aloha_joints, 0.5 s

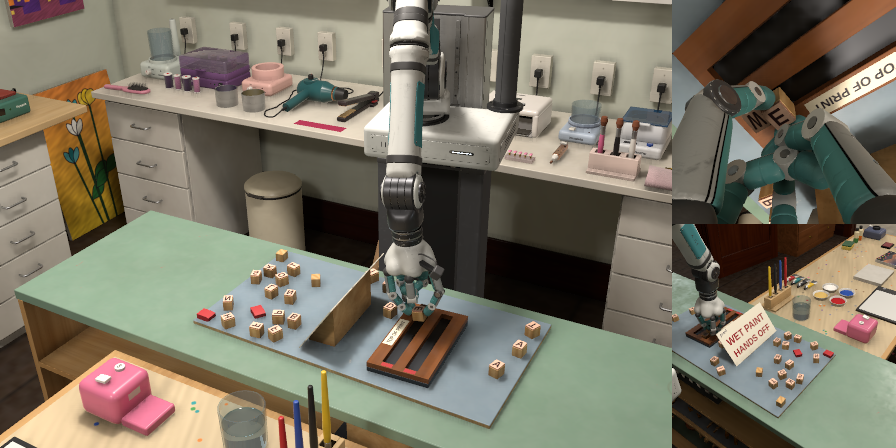R joints -12 39 113 13 27 96, 534 132 55, 2 11 -99, -9 -99 -11, 18, tips 0 -26 148, -14 4 119, 7 10 148, -7 10 147, 20 7 92. Torso joints 723. Base. Camera 1795 496 927, -82 -34 -46, -37 93 -4
[-0.218, 0.675, 1.965, 0.232, 0.469, 1.672, 0.11, 0.000, -0.026, 0.148, -0.014, 0.004, 0.119, 0.007, 0.010, 0.148, -0.007, 0.010, 0.147, 0.020, 0.007, 0.092, 0.723, 0.000, 0.000, 0.000]

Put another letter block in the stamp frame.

[-0.307, 0.702, 1.928, -0.104, 0.516, 2.056, 0.02, 0.000, -0.019, 0.146, -0.017, 0.005, 0.115, 0.005, 0.007, 0.146, -0.004, 0.006, 0.145, 0.020, 0.007, 0.093, 0.723, 0.000, 0.000, 0.000]
